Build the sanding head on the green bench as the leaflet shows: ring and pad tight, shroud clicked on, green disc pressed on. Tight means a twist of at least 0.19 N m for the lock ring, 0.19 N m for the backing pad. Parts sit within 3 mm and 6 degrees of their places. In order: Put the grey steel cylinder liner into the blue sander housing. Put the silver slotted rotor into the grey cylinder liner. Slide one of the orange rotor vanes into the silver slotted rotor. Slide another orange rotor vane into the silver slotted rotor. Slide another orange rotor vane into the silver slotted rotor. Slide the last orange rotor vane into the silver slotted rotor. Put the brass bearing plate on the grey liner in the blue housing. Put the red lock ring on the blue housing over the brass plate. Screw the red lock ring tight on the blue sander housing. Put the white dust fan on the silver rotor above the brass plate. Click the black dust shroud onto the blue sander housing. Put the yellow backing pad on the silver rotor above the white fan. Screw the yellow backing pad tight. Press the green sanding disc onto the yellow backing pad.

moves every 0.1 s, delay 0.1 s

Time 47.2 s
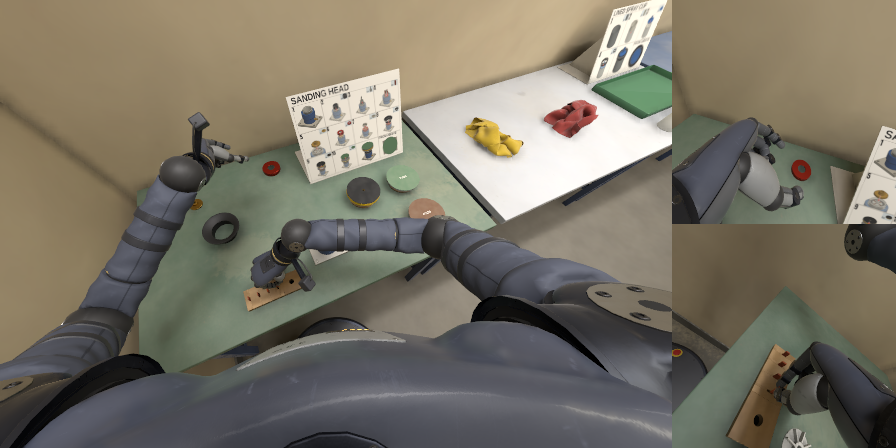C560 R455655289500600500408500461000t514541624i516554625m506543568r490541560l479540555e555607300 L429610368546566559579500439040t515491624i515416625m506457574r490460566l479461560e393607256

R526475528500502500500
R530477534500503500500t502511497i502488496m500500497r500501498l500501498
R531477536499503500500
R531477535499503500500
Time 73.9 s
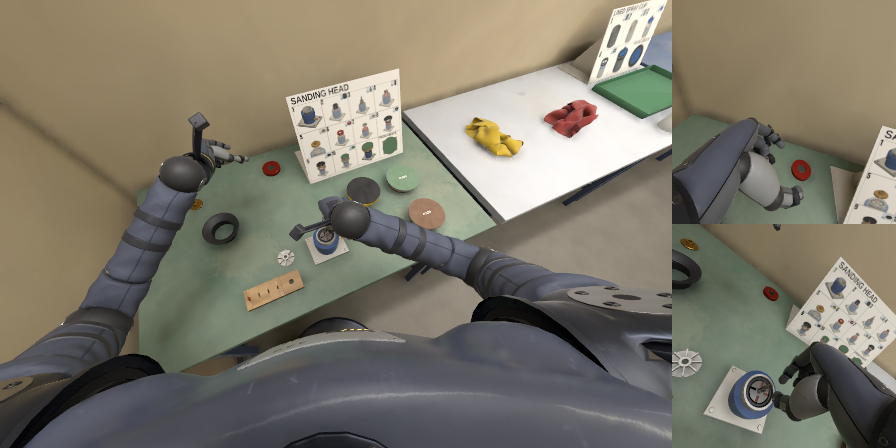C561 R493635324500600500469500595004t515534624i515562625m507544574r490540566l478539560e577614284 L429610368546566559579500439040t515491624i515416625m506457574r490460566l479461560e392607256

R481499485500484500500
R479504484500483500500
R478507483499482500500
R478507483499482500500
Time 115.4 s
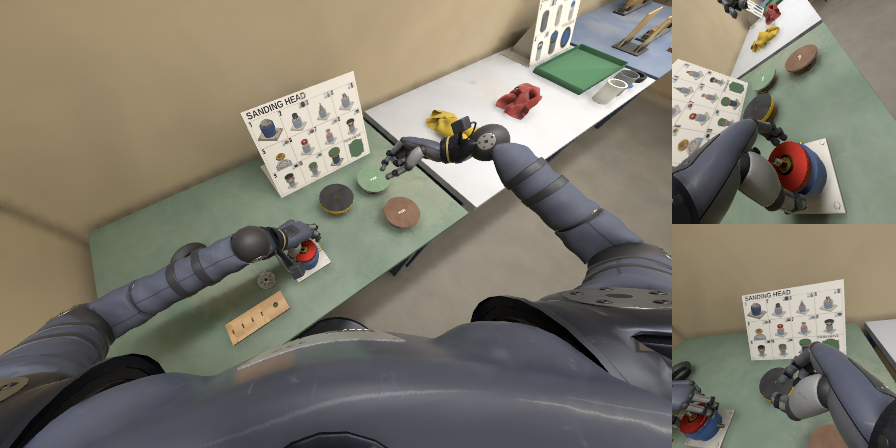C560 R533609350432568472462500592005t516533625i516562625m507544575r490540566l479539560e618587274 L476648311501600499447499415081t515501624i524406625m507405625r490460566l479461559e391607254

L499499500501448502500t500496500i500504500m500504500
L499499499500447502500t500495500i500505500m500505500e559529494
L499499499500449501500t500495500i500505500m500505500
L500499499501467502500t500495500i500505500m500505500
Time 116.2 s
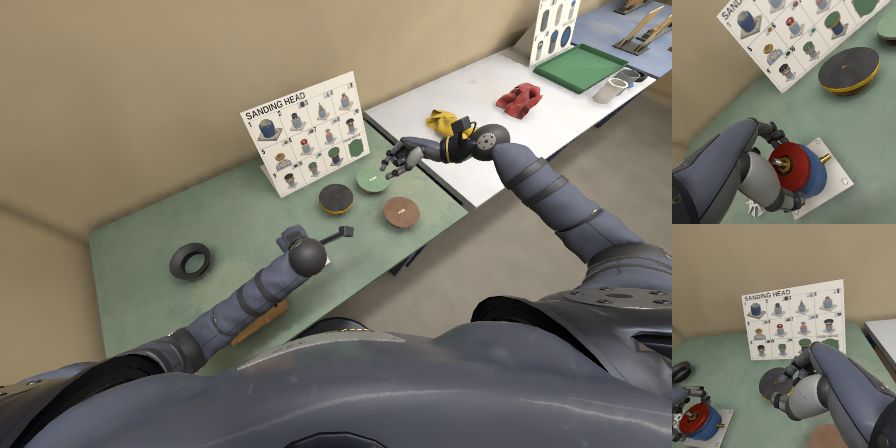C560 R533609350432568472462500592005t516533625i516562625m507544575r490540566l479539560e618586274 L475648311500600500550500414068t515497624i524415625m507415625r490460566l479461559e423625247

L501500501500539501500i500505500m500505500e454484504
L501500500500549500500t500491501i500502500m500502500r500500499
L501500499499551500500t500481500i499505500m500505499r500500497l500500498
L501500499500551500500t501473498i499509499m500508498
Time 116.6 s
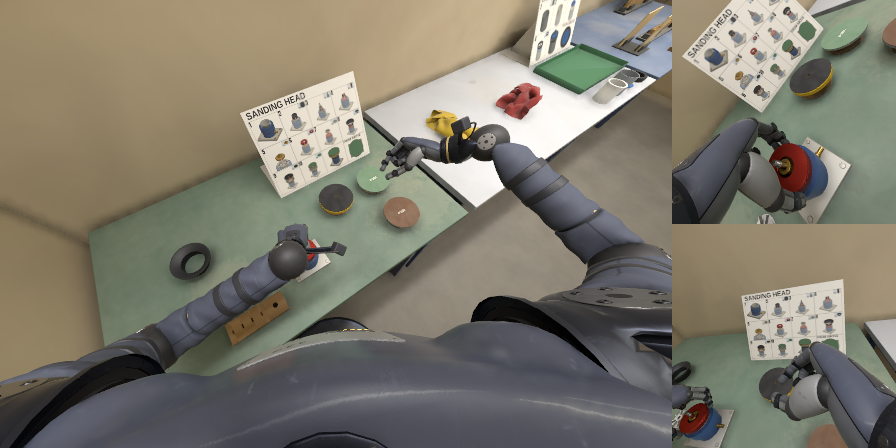C560 R533610350432568472462500592005t516533625i516562625m507544575r490540566l479539560e618587274 L475648312499600500504500400066t515499624i524418625m506418625r490460566l479461559e407619249

L501500499500551499500t500475498m500509498r500500497l501500497e454462518
L501500500500551499500i499511499m500511498r500500497
L501500500499551499500i499512499r500500497l501499498
L501500500499550499500r500500497l500500498
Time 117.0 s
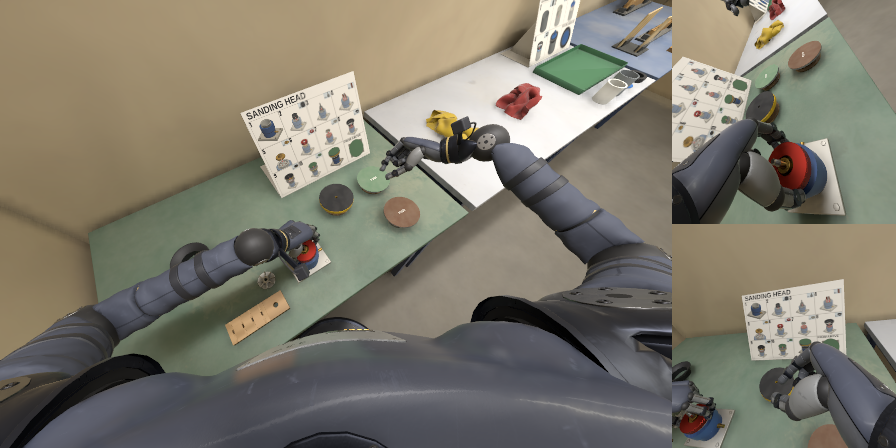C560 R533609350432568472462500592005t516533625i516562625m507544575r490540566l479539560e618587274 L476648311499600500434499425063t516495624i524418625m506417625r490460562l479461556e389604257

L501500500500549499500
L500500500500549499500i499511499r500499497l500500498
L500500500499549499500e512488530
L500500500499549500500t499477498r500499498l500499498
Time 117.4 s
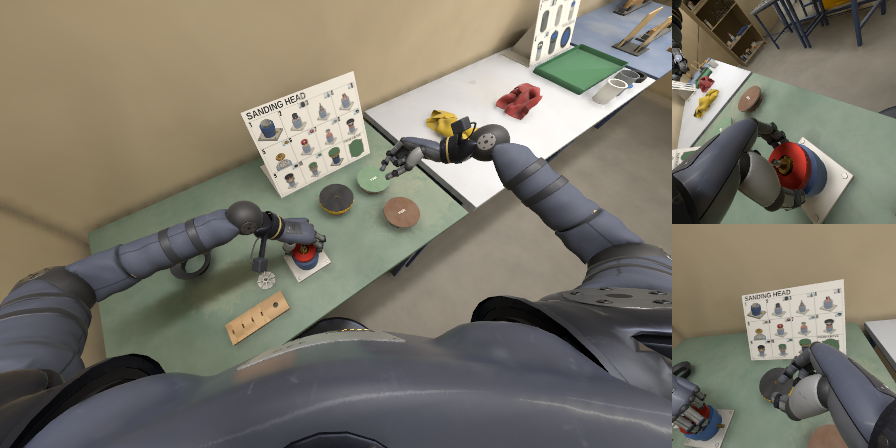C560 R533609350432568472462500592005t516533625i516562625m507544575r490540566l479539560e618587274 L476648310499600500401499489063t516495624i524418625m507417625r490460559l479460554e385591270

L501500500500550500500
L500500499500551500500r499499499l500499498
L500500499499552500500
L500500500499552500500
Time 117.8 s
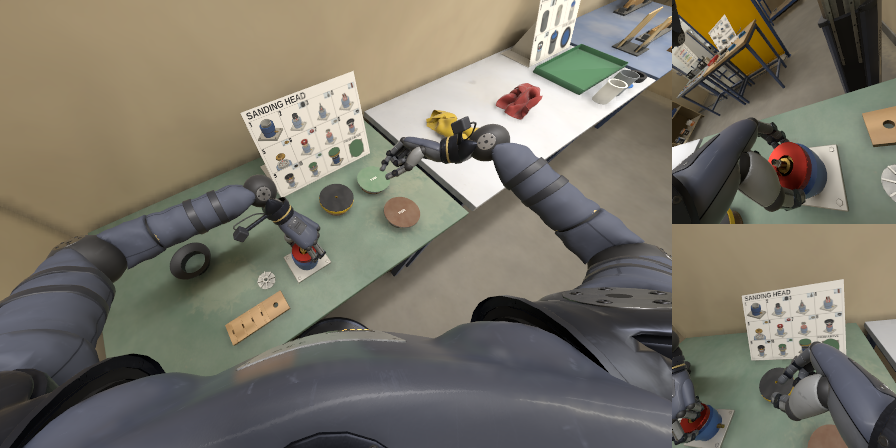C560 R533609350432568472462500592005t516533625i516562625m507544575r490540566l479539560e618586274 L476648310500600501419499559063t516495624i524418625m507417625r490459557l478459552e395589283

L500500500500551500500r500499499l500499499
L500500499500551500500e536489527
L500500499500552500500
L501500500500552501500e533486521
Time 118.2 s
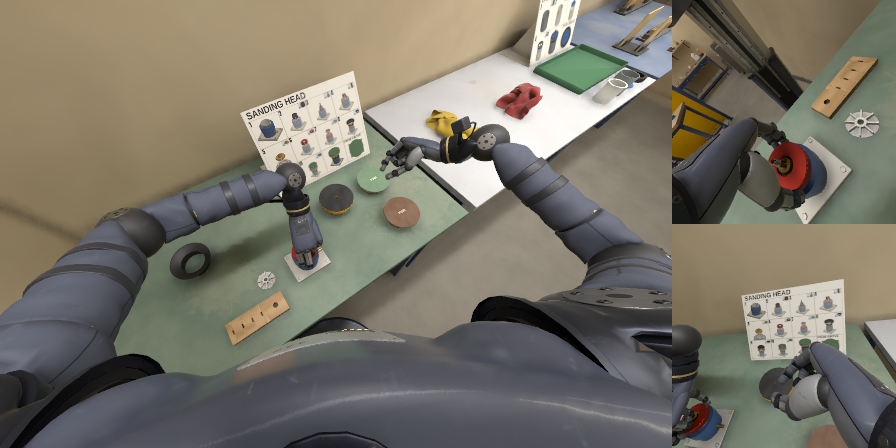C560 R533609350432568472462500592005t516533625i516562625m507544575r490540566l479539560e618586274 L475648310500600500483500599063t515495624i524418625m507417625r490458556l478458551e410586295

L501499500500551501500t499479499i499510499m500510498r500499500e531479521
L500500500500551500500t499491500i499505500m500505499e527476519
L500500500500551500500t500501500i500499500m500499500r500501500e525473518
L500499500500536501500t500502500i500498500m500498500r500501500
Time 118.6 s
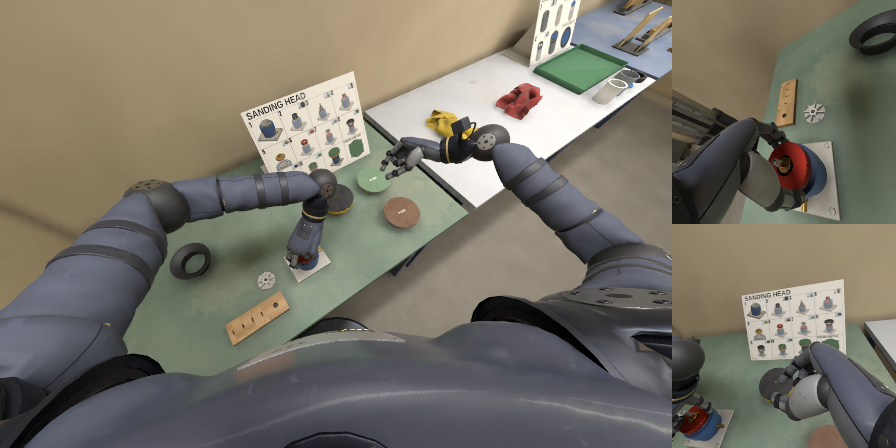C561 R533610350432568472462500592005t516533625i516562625m507544575r490540566l479539560e618587274 L475649310501600500556499583063t516495624i524418625m507417625r490457556l478458551e423578303

L500499500499516501500t499503500i500497500m500497500
L500500500t499503500i500497500m500496500
Lt499506500i500490500m500491500r500501502l500501501
Lt500502500r500501506l501502505
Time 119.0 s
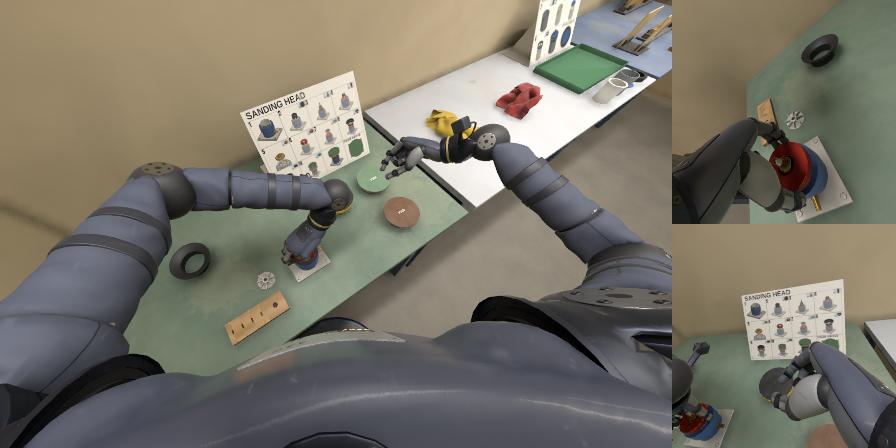C560 R533609350432568472462500592005t516533625i516562625m507544575r490540566l479539560e618586274 L475648310500600500580500560070t515499624i524414625m507414625r490458556l478458551e427573306

Li499494500r500501505l500502504
Ll501501506
L501500499500485500500t500499500r500500502
L501500499501464500500r500500502l501501504
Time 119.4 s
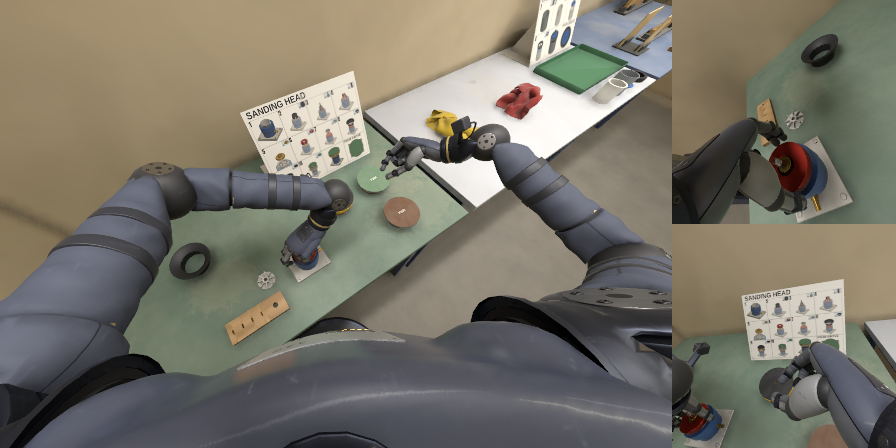C560 R533609350432568472462500592005t516533625i516562625m507544575r490540566l479539560e618586274 L475648310500600500580500560081t515501624i524406625m507406625r490460561l478460555e427573306

L500500499500453500500r500500502l500500502e479509491
L500500499500450499500r500500502
L500500500500450500500r500500502l500500501
L501500500500450500500r500500502e467508484
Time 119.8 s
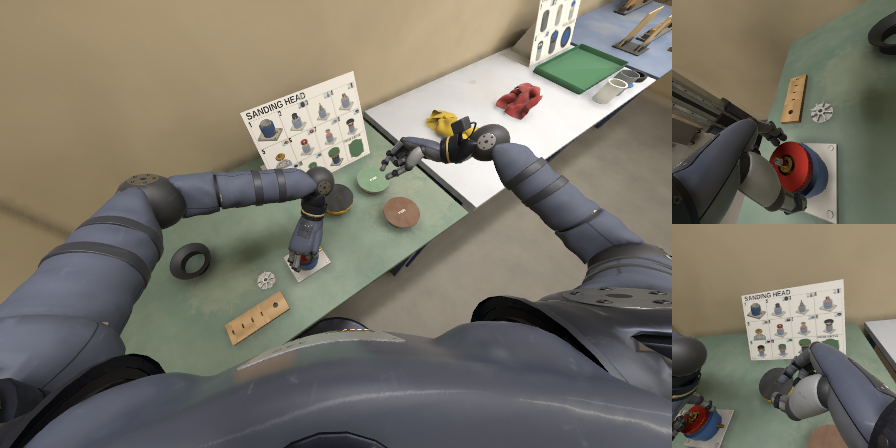C561 R533610350432568472462500592005t516533625i516562625m507544575r490540566l479539560e618587274 L475648309500600500528500596080t515501624i523406625m507406625r490460564l478461559e419577302

L501500500500450499500
L501500500500450499500
L501500500500450500500e462504475
L500500501501450500500
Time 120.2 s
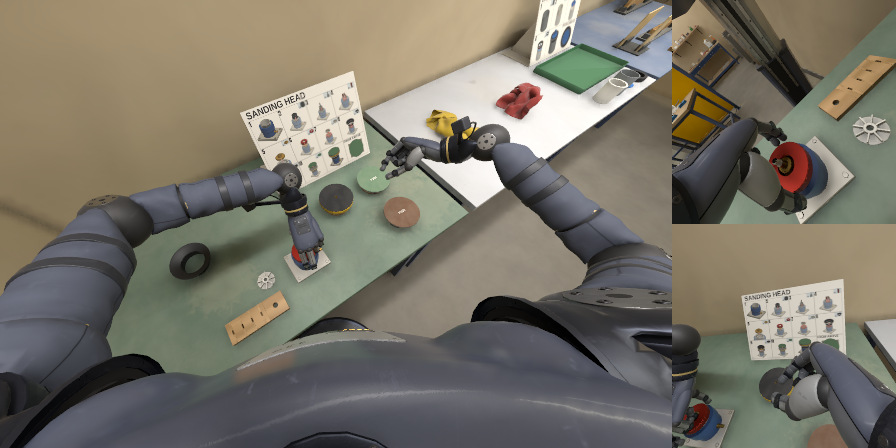C561 R533609350432568472462500592005t516533625i516562625m507544575r490540566l479539560e618586274 L476648310500600500454500589080t515501624i523406625m507406625r490460566l479461560e404581294

L500499501501450499500
L501499501501450499500
L501500500501451500500
L501500500501453499500e479508470
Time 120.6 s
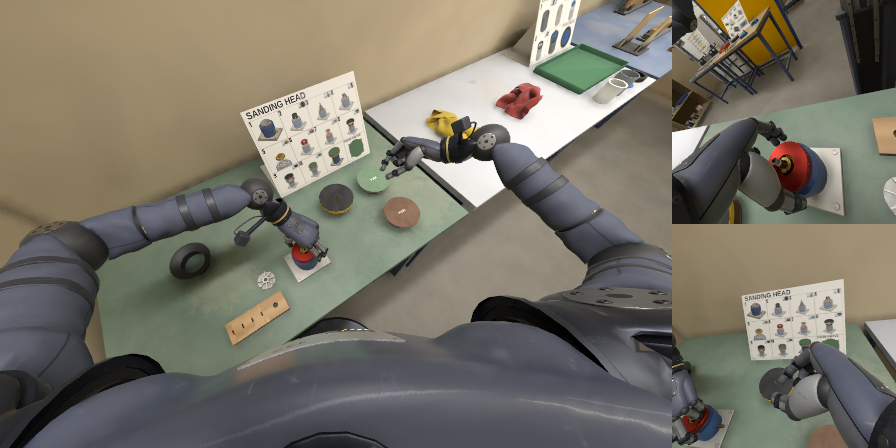C561 R533609350432568472462500592005t516533625i516562625m507544575r490540566l479539560e618586274 L476648310499600499405499532080t515501624i523406625m507406625r490460566l479461560e389582282

L501499500501455499500e488527461
L500499500501455500500e498539457
L499500500501454500500
L499500501501452500500
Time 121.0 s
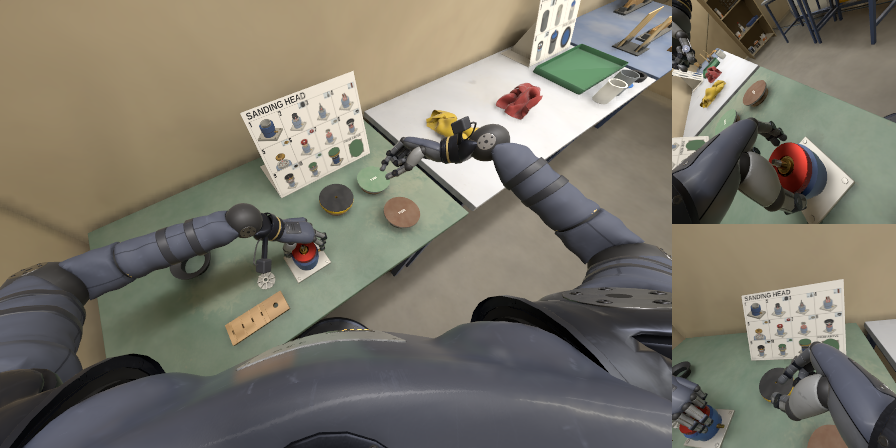C561 R533610350432568472462500592005t516533625i516562625m507544575r490540566l479539560e618587274 L476648310500600499407499463080t515501624i523406625m507406625r490460566l479461560e383592267

L500500502501450501500
L500499501501449501500
L500499501502449501500
L499499500501449501500
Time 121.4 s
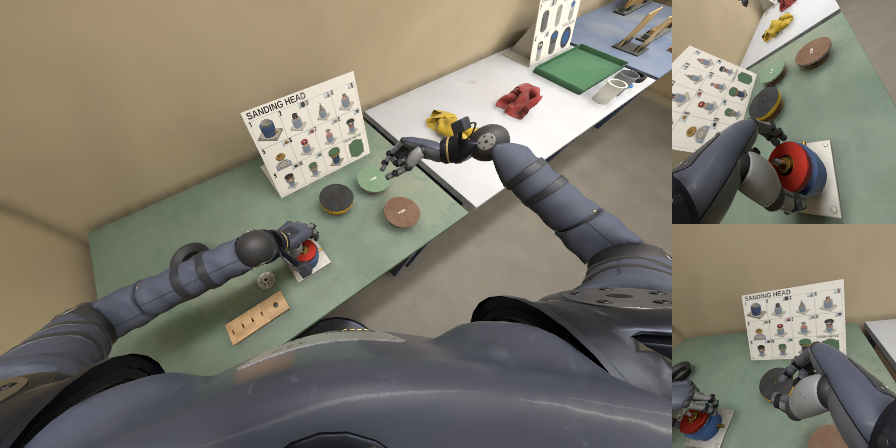C561 R533610350432568472462500592005t516533625i516562625m507544575r490540566l479539560e618587274 L476648311501600498457499410080t515501624i523406625m507406625r490460566l479461560e392607255

L499499500501450501500t500494500i500505500m500505500
L499499500501450502500e557527496
L500499499500457502500t500495500m500505500
L501499499500477501500t501500500i500504500m500505500
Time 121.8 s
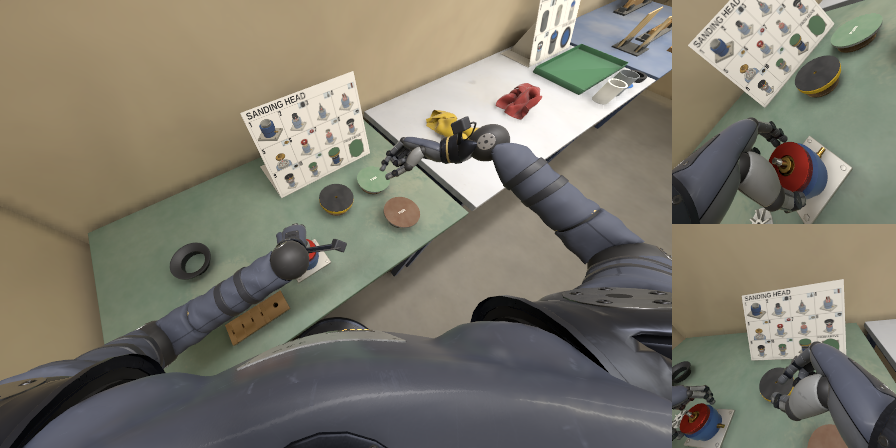C560 R533609350432568472462500592005t516533625i516562625m507544575r490540566l479539560e618587274 L475649311501600500531499405073t515498624i523409625m507410625r490460566l479461560e413621250

L501499500500493501500t501500500i500504500m500505500
Li500505500m500505500
L499500500500508501500i500505500m500505500
L500500500500528501500i500505500m500505500e467489503
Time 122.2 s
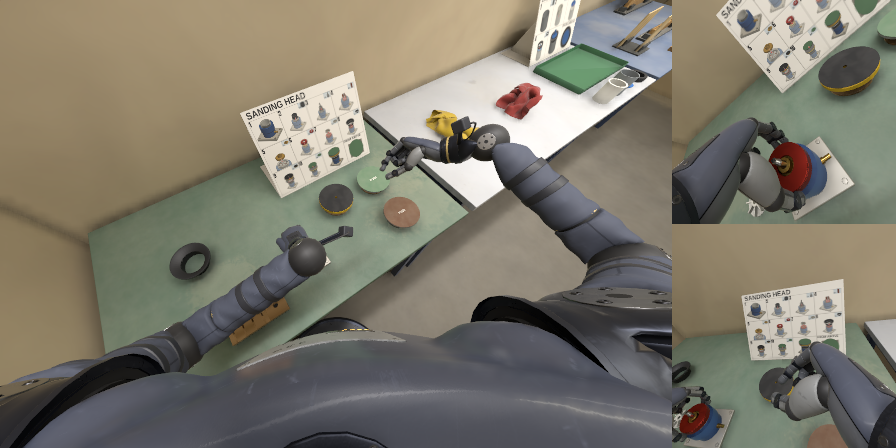C561 R533610350432568472462500592005t516533625i516562625m507544575r490540566l479539560e618587274 L475648311501600500550500414068t515498624i523414625m507415625r490460566l479461560e421624249

L502500500500544500500i500505500m500499500
L502500500500550499500t499495501i500501500m500501500
L501499499500551499500t500485500i500504500m500505499r500500498l500500498e447467509
L501499499500551499500t500477499i500508499m499510498r500500497l501500497
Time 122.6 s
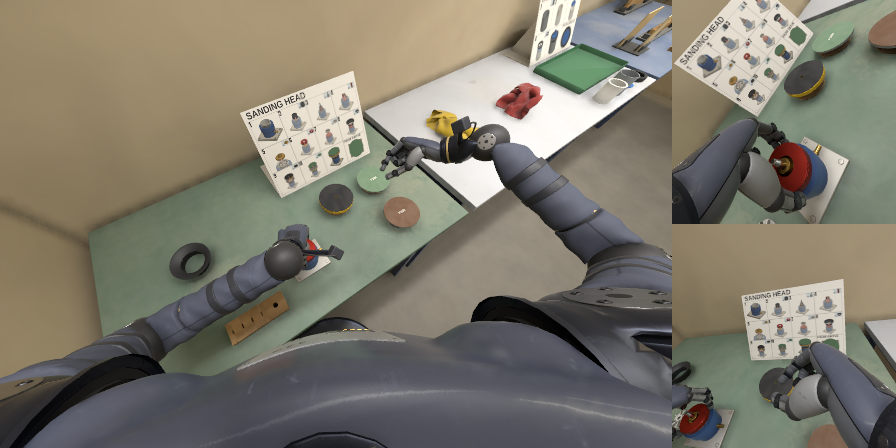C561 R533609350432568472462500592005t516533625i516562625m507544575r490540566l479539560e618586274 L475649311499600500497500400067t516498624i523417626m507416625r490460566l479461560e403616251

L502500499500551499500t500476498i499511499m499511498
L501499500500551499500t500477498i499512499m500512498r500500497l501499497
L501499500500550499500r500500497
L501499500500547499500l500500498
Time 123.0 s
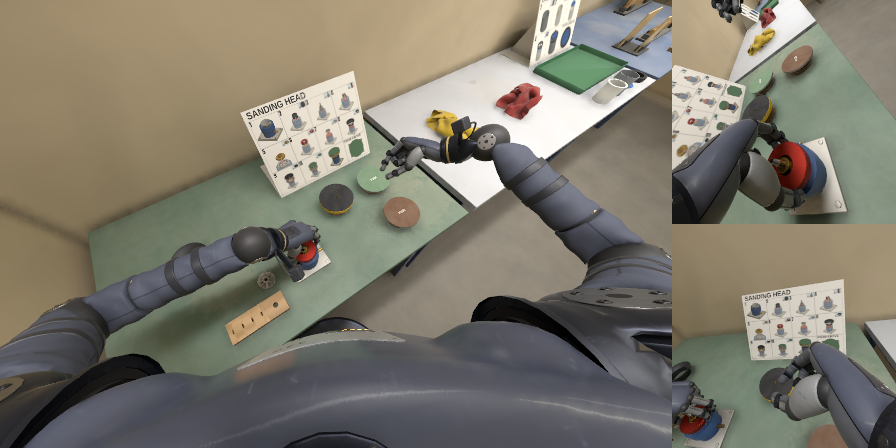C560 R533609350432568472462500592005t516533625i516562625m507544575r490540566l479539560e618586274 L476648311499600500428499430063t516495624i523417625m506417625r490460562l479461557e386600259

L501499499499545499500r500500497l500500498e496465536
L501499499499546499500e503462542
L500499499500548500500r500499497l500499498
L500499499500549500500
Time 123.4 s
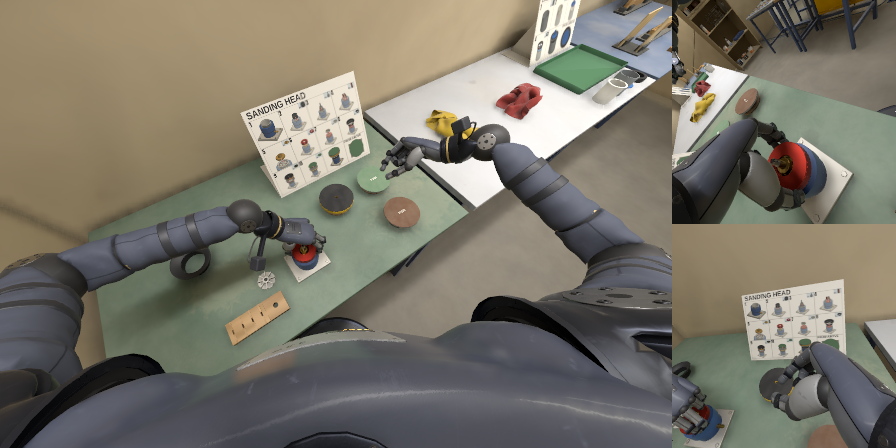C561 R533609350432568472462500592005t516533625i516562625m507544575r490540566l479539560e618586274 L476649310500600500400500493063t515495624i524418625m506417625r490460559l479460554e384585274

L500500499499550500500
L500499499499551500500r499499499l500499498e533496532
L500499499499552500500
L500499499500551500500
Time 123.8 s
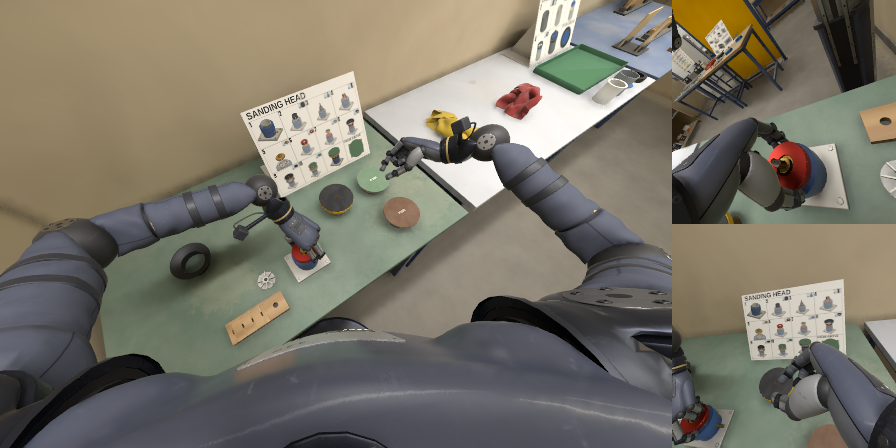C560 R533610350432568472462500592005t516533625i516562625m507544575r490540566l479539560e618587274 L476649310500600500422500562063t516495624i524417625m507417625r490459557l478459552e395582287

L500499498500551500500r500499499e538493527
L500499499500551501500
L499499499500551501500
L499499499500551501500
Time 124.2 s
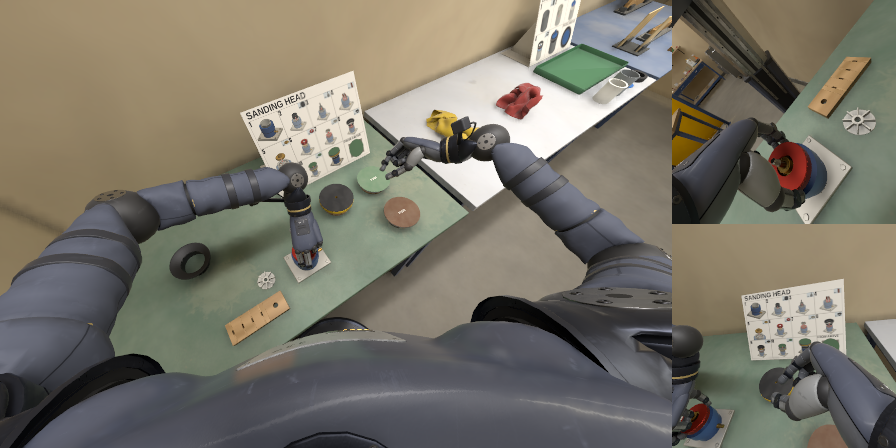C561 R533609350432568472462500592005t516533625i516562625m507544575r490540566l479539560e618586274 L475649309500600500487500599063t516495624i524418625m507417625r490458556l478458551e411579298

L499499499500551501500t500481499i499509499m500509498e531489515
L499499500500551501500t500493500i500503500m500503500
L499499500500548500500t500501500i500499500m500499500
L500499500500531500500t500502500i500498500m500498500
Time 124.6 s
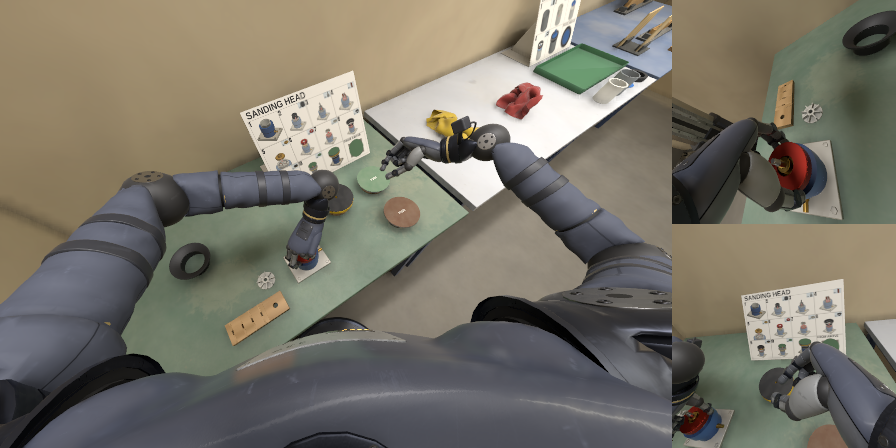C561 R533609350432568472462500592005t516533625i516562625m507544575r490540566l479539560e618586274 L475649310500600500560500580064t516496624i524418625m507417625r490458556l478458551e423575304

L500499499500512501500t500503500i500497500m500497500
Lt499503500i500496500m500496500
Lt499507500i500490500m500490500r500502503l500501501
Lt499504500r500502506l501502505
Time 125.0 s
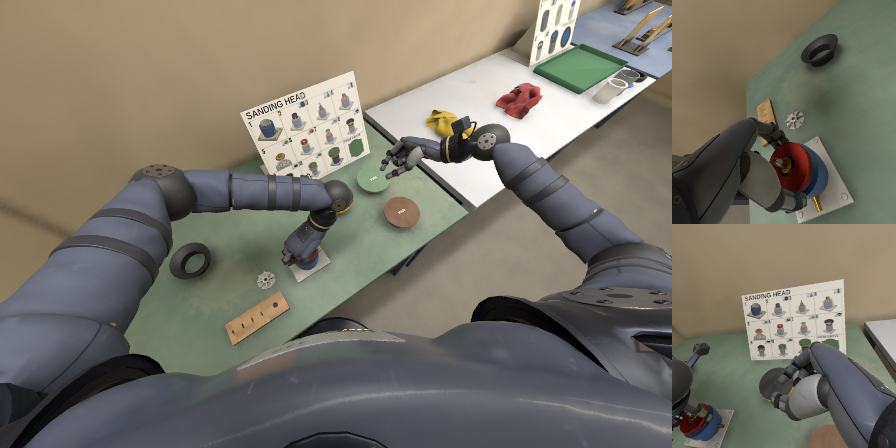C560 R533609350432568472462500592005t516533625i516562625m507544575r490540566l479539560e618586274 L475648310500600500580500560071t516500624i524414626m507414625r490458556l478458551e427574306

L500500500t499500500r500502506l500501504
L500500500500497500500i500499500r500500503l500501503
L500500500500481500500t500497500r500500502l500500502e494502498
L501500499500461500500t500499500r500500502
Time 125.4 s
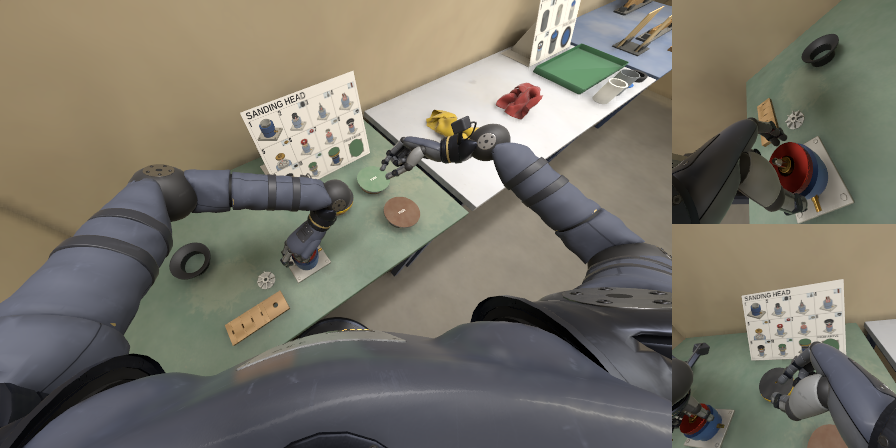C560 R533609350432568472462500592005t516533625i516562625m507544575r490540566l479539560e618586274 L475648310500600500579500561082t515502624i524406626m507406625r490460562l478460555e427574305

L501500499500452499500l501500502
L500501500500450499500r500500502e473510488
L500500500500450500500r500500502l500500502
L501500500500450500500r500500502l500500502
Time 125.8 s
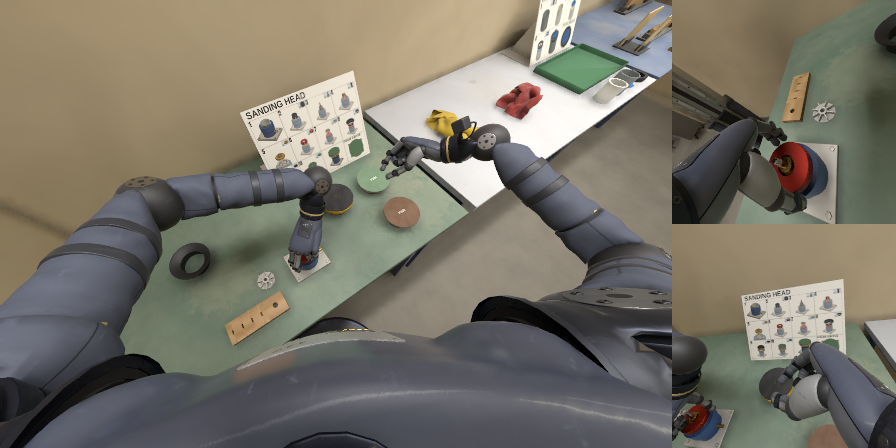C561 R533609350432568472462500592005t516533625i516562625m507544575r490540566l479539560e618586274 L475648309500600500524500597080t515501624i524406626m507406625r490460564l479460557e418578302

L502500500500450499500
L501500500501450499500e462505477
L500500500501450500500
L501500500500450500500
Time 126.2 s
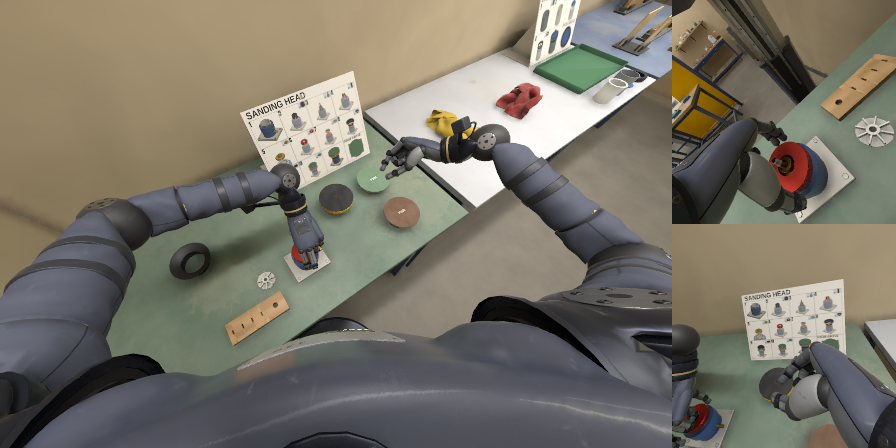C561 R533609350432568472462500592005t516533625i516562625m507544575r490540566l479539560e618586274 L476649310500600500450500587080t515501624i524406626m507406625r490460566l478461559e403581293

L501500501500450499500
L500500501501450499500e468498471
L500499501501451499500e473501471
L501499500501452499500e482521462
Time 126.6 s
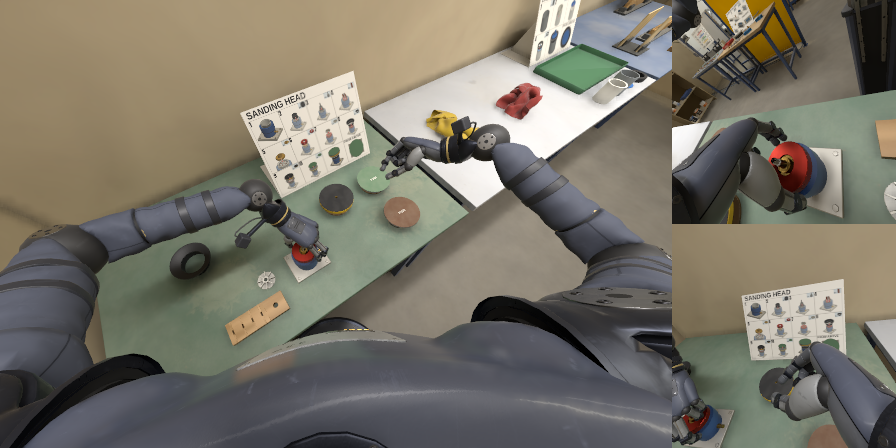C561 R533610350432568472462500592005t516533625i516562625m507544575r490540566l479539560e618587274 L476649310499600499404499528080t515501624i524406626m507406625r490460566l478460559e388582281

L502500499501452499500e494542451
L500500500501451500500e505547450
L499500501501450501500
L499499502501449501500
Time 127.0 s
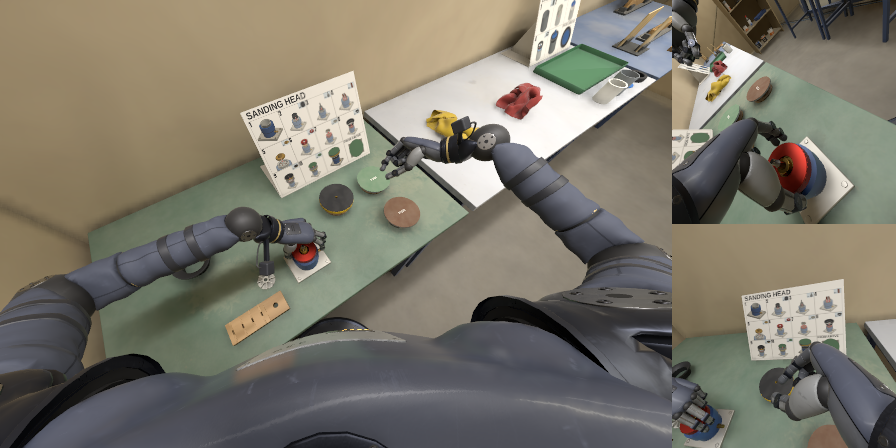C561 R533609350432568472462500592005t516533625i516562625m507544575r490540566l479539560e618587274 L476649310500600499410500457080t515501624i524406626m507405625r490460566l478460559e385596263

L500499502502449501500
L500500501502449501500
L499499501501449501500
L499498500501450501500t500497500i500502500m500502500
